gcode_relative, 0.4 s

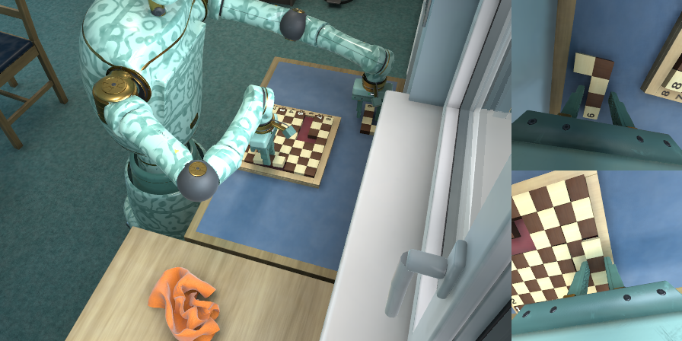R 444 -101 55, 10 0 -99, 0 -100 0, 28. L 680 172 27, 0 0 -100, -100 -5 0, 45. Base. Camera 756 -946 1100, -25 58 -78, 94 33 -5

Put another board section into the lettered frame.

T1 G91 G1 X1.4 Y0.6 Z-4.7 A-0.1 B4.9 C0.0 S0.0
T2 G91 G1 X0.0 Y0.8 Z-2.8
